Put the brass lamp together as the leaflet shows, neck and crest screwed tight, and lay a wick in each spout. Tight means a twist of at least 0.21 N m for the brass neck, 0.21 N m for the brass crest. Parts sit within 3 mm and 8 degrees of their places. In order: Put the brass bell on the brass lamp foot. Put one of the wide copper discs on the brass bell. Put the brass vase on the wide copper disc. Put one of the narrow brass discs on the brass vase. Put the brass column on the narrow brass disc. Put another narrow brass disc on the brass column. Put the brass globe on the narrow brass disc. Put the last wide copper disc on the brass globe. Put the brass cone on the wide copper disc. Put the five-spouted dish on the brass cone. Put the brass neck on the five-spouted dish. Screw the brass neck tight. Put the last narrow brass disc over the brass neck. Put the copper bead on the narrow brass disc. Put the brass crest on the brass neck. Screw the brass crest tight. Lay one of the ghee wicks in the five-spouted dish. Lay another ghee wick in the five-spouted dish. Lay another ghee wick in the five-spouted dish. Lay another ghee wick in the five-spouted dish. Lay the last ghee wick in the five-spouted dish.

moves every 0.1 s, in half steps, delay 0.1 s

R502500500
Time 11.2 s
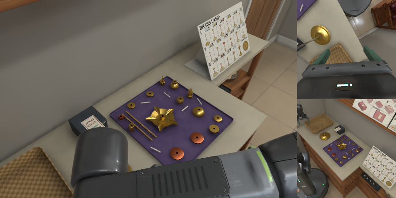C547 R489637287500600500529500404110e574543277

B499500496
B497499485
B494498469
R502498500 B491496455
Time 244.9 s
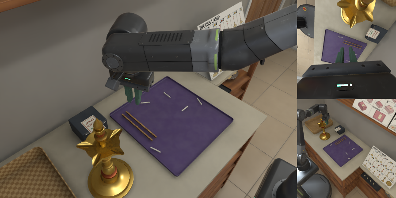C547 R498631367502600507406500533015e572540322

R583554580508478498500
R583558580508478496500
R583560580508480498500
R581562578508480498500
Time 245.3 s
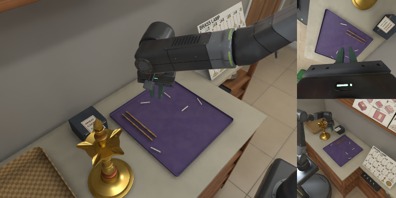C547 R515644384502599513402500517015e577539328

R579564578508480498500
R577566576508480498500
R577568576508480500500
R577568574508480500500
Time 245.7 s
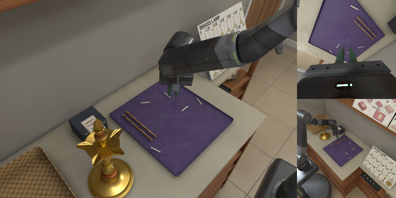C547 R529656399501598517400500504015e578540337

R577570574508480500500
R575572573508480500500
R573574573508482500500
R573574573508482500500
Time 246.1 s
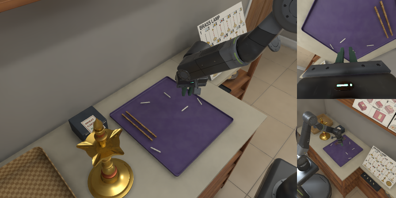C547 R547673417497597523401500487015e578545350

R571576571508482502500
R569576569506482502500
R565572565506482502500
R557562559506484500500
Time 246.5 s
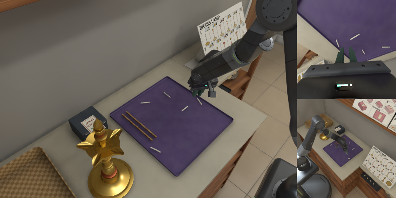C547 R562690432493596526403500474015e580554366

R542546542506490500500
R525528525504494500500
R512512509
hold
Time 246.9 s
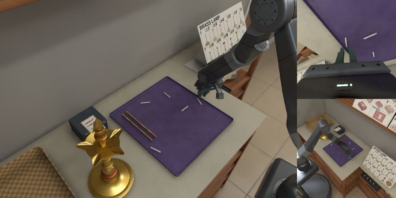C547 R570699440490596528406500467015e582562378

hold
hold
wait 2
R498498496
hold
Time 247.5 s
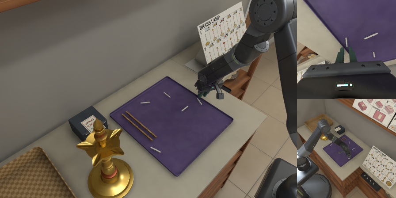C547 R570699440490596528406500467015e583563378

hold
hold
R498510496
R496524496
R496540496
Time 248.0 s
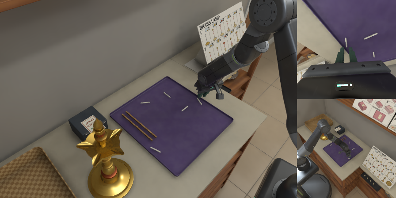C547 R570700440490595528406500467015e582563379

R498546498
R498538498
R500522498
R500510498
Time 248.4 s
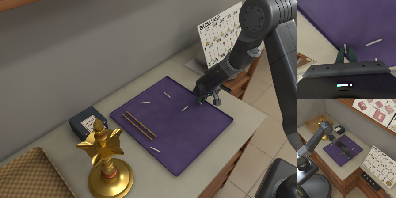C547 R569709440491596528406500467015e579570383

hold
hold
R500502498500500500497
hold
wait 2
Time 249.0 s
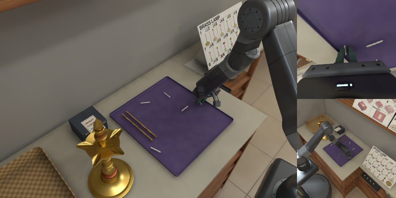C547 R569710440490595528406500467015e579571384

R500502498500500500497
hold
R500502498500500500497
hold
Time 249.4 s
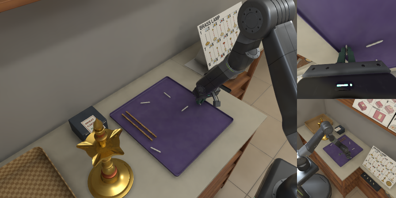C547 R569710440490595528406500467008e579571384

hold
hold
R500494496
R500480496500500500508
R493456488
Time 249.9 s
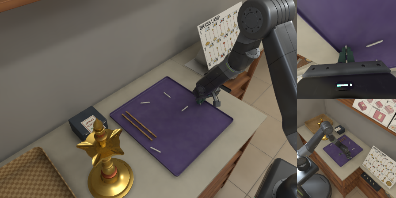C547 R569709440490596528406500467005e579570383

R481434469500502500500
R468424447498506500500
R455424430498508500500
R446428417496510500500
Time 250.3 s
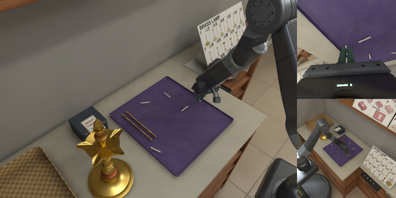C547 R565698434491596528405500469005e579561374

R442432409496510500500
R440432405496510500500
R438434405496510498500
R438434405496510498500
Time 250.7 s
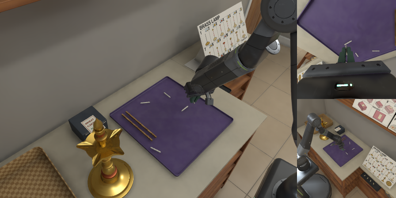C547 R555685418493596527403500475005e578549355

R438434407496510500500
R438434405496510502500
R438436405496510500500
R436436405494510500500
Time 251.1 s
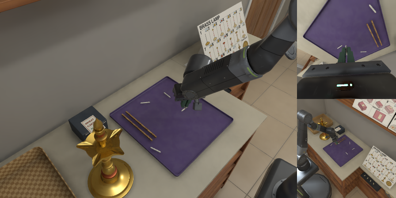C547 R540669396496597525401500484005e579540337

R434438405494510500500
R432440405494512500500
R432442407496512500500
R428444407496510500500
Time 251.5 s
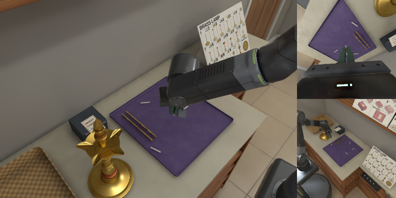C547 R526656376498597523400500491005e582536324

R426446407494510502500
R424450407494512502500
R420456406494512500500
R414464406496512500500
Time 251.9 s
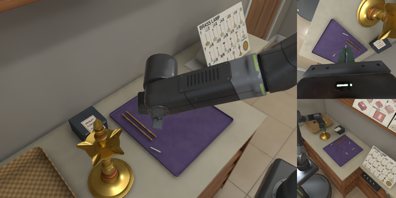C547 R510644356500598520400500500005e581535315

R410474410494512502500
R406488416494510502500
R401504422496510500500
R403516430496512500500
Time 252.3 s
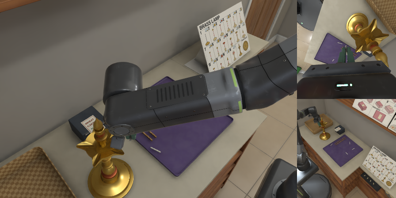C547 R491638337501599517400500508005e571540309

R409522440496510502500
R428524459496508504500
R453524480498506502500
R478524503
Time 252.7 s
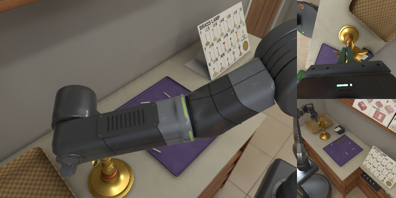C547 R472643324503599515401501516005e555550304

R495524520
R505524522498500502500
R505520512
R504514502
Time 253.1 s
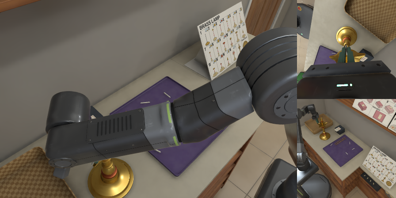C547 R469648326503599514402500517005e551553306

hold
hold
R502502500500500500510
hold
hold
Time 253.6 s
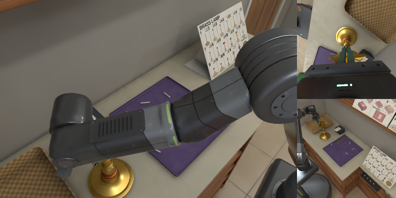C547 R469650327502599514401500517005e551553306

hold
R506498500
R504488500
R504472500
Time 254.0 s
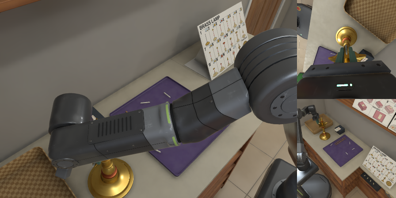C547 R469650327502599514402500517015e551554306

R506456500
R512448503500498500509
R532456509502496500500
R557470519502494500500
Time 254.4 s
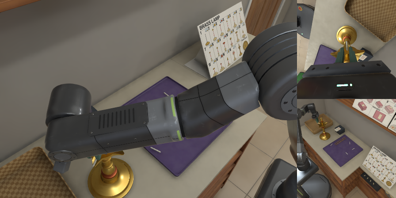C547 R470643327502599514401500517015e554551306

R587486530502490500500
R606498539502486500500
R612508547502482500500
R610516557504482498500
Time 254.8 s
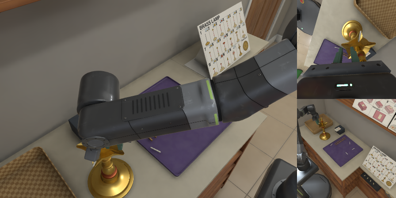C547 R483639331501599515401500511024e568542308

R601524569504482498500
R591530576504480500500
R580536586504480500500
R572540593504480500500
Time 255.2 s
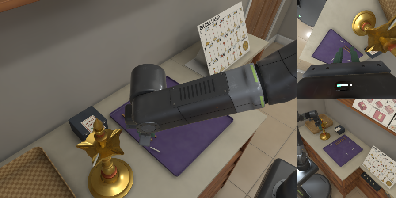C547 R507644346499598518400499495024e581535312

R562544597504480500500
R552548600506480500500
R543552604506480500500
R535554606506480500500
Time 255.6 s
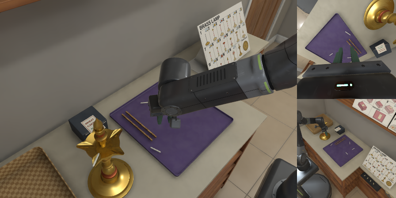C547 R520654367495598520402499480024e583535320

R529554607504480500500
R523554607504482500500
R517556609504482502500
R513558609506482502500
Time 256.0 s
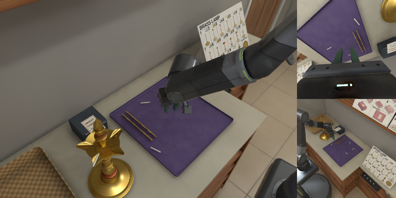C547 R527666389492597521406500466024e576540334

R509558611506482502500
R507558610504482502500
R505558610504482502500
R505558608504482502500
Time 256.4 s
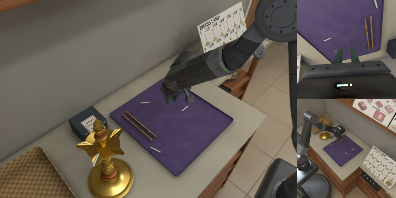C547 R529678413488597522411500454024e570550351

R505556606504482502500
R505556606504482502500
R504552598504484502500
R504546586504486502500
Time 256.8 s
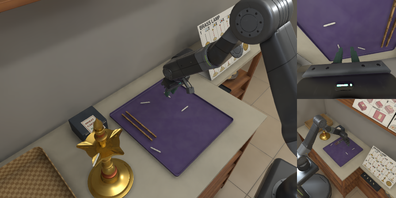C547 R530691436483596522419500442024e567564368

R503532562504490502500
R502520538502494500500
R501506516
hold
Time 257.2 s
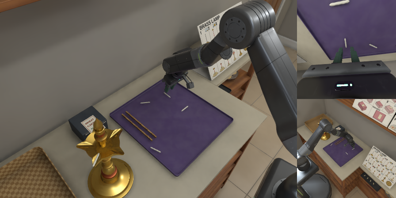C547 R531698450481596522423500436024e567574379

R500498498
hold
R500500498
R500510498
R500524498
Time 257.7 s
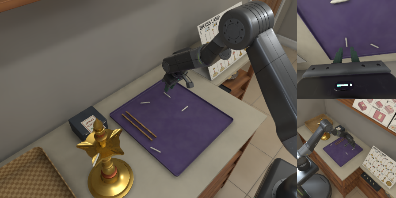C547 R531699451481596523424500436024e567575379

R500538498
R500546498
R500540498
R500524498
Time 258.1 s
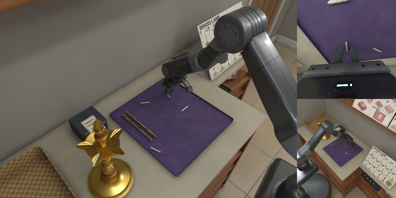C547 R531706451481596523424500436024e565580382

R500508498
hold
hold
R500500498500500502497
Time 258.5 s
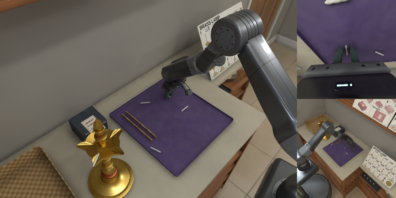C547 R531710451481596523424500436024e564582383

hold
hold
hold
hold
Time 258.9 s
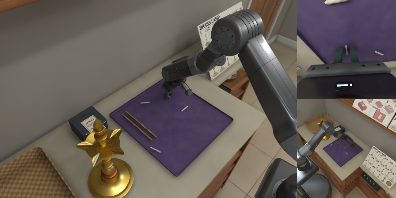C547 R531710451480595523424500435023e564582383

R500500498500500500497
hold
R500500498500500500497
hold
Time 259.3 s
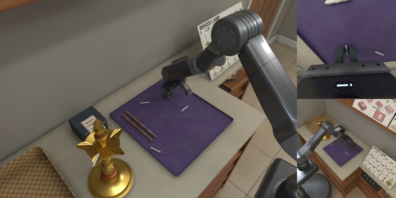C547 R531710451481595523424500435015e564582383

R500500498500500500497
hold
R500500498500500500497
hold
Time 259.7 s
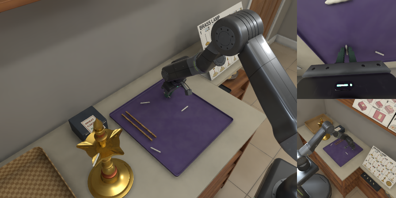C547 R531710451481595523424500435009e564582383

R500500498500500500497
hold
hold
R500494498
R500480498
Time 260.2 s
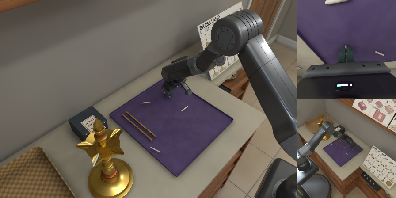C547 R531710451481596523424500435005e564582383

R497458486500498500508
R492440466
R483434441500496500500
R474434421498492498500
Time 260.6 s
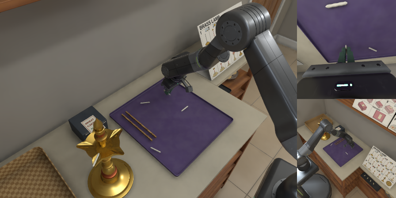C547 R530700446481596522424500435005e565576379

R468440404496490496500
R465444396496490496500
R465446392496490498500
R465446390496490498500
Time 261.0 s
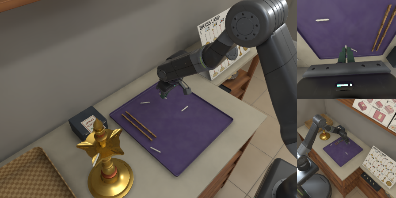C547 R522688426481596519429500430005e564563365

R465446390496490498500
R463448390496490496500
R463448390496490496500
R463448390496490496500
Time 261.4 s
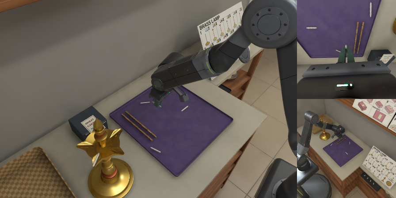C547 R515677403482597516434501425005e565552348

R465446390496490498500
R465446392496490498500
R465448392496490498500
R463448392496490496500
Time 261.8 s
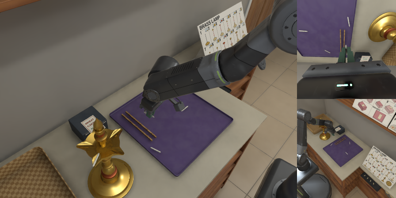C547 R508667383483598513439500421005e568545333

R465446390496490496500
R465446390496490496500
R465448392496490498500
R463448394496490498500
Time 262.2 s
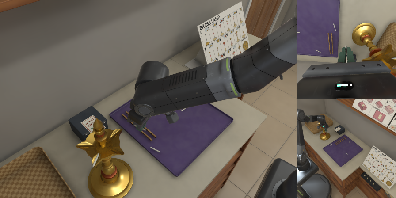C547 R499655357486598510446501416005e572540321

R462452400498490498500
R464460410498490496500
R467474430
R472492459496496498500
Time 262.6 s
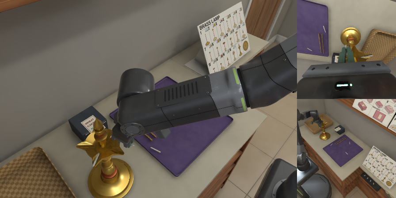C547 R491645336487599508452501412005e574538312

R475508485
R476520505
R484522509500500502500
R494520506
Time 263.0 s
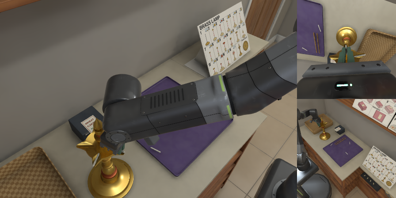C547 R485648334488599506453500412005e569541310

R500512502
hold
hold
R506502502
hold
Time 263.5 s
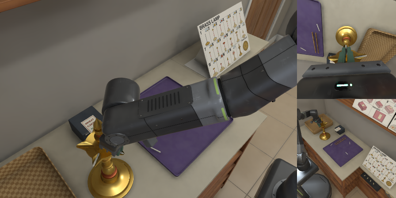C547 R484650334487599506453500412005e567542311

hold
R506502502500500500510
hold
hold
hold
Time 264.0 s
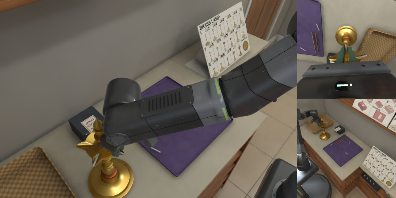C547 R484650334487599506453500412015e567542311

R504498502
R504486500
R502470500
R506456502500504500500
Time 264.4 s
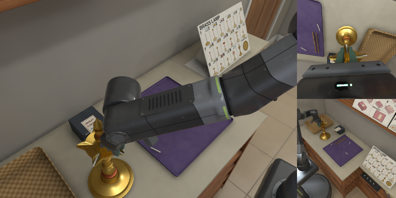C547 R485648334487599506453500412015e568542311

R514456505500510498540
R533478514498528498540
R553508524498550496540
R572542541496570496534
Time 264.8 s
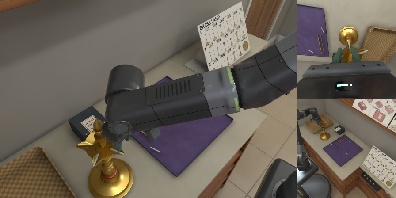C547 R489643336490599507440500420041e572539311

R580568552494582496500
R573588559494584496500
R559596563494580498500
R547602564494574498500
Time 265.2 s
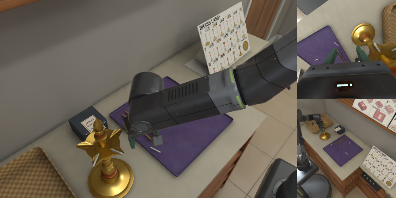C547 R503655346496600507409500459064e572539315

R539604566494570500500
R531608565494566500500
R525606565494562502500
R519600561496556502500
